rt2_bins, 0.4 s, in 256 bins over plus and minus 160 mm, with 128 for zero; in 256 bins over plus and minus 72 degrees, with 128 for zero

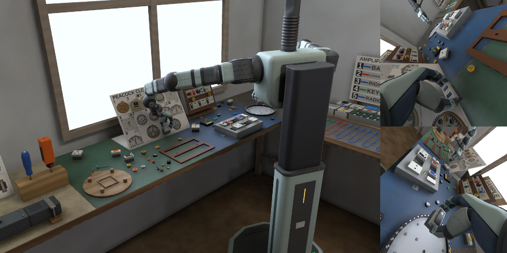R 581 -182 111, 0 1 -100, 7 100 1, 40, tips 12 13 104, 20 65 105, 5 65 105, -8 36 47. L 466 453 62, 0 0 -100, -46 89 0, 39, tips 12 -13 104, 20 -65 105, 5 -65 105, -8 -34 52. Base. Camera -1175 841 800, 87 -28 -40, -31 -95 -2

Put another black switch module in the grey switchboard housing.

0 128 128 128 128 128 128 178 128 128 128 128 128 128 128 128 128 128 128 128 128 127 159 128 128 129 178 126 142 134 128 120 130 128 120 131 128 128 126 128 128 128
